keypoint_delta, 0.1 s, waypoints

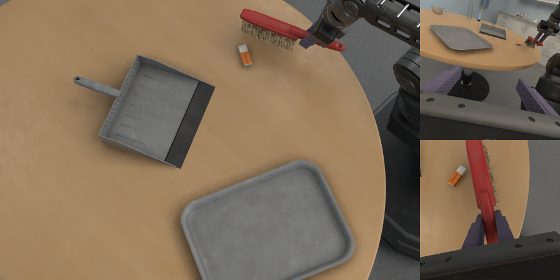R 131 1514 923, -37 91 19, 46 0 89, 22. L 499 1495 430, -88 27 40, 40 -4 91, 110. Camera 2346, -7 92 39, 100 8 0

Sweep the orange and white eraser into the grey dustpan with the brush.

R500514499508500519488500481 L501500500
